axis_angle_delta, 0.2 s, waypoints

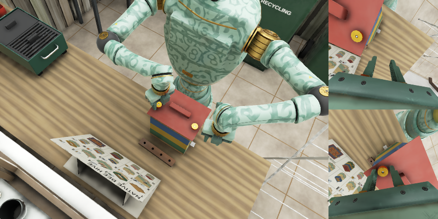R 409 -1 260, 1 0 -100, -93 36 -1, 37. L 431 264 275, 0 0 -100, -28 96 0, 37. Base. Camera 853 245 1175, -42 -21 -88, -55 83 7

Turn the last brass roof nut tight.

right position: -0.1 0.0 0.1; rotation: 0.00 -0.01 1.00 31.0
left position: 0.0 0.0 0.0
base: 0.0 0.0 0.0
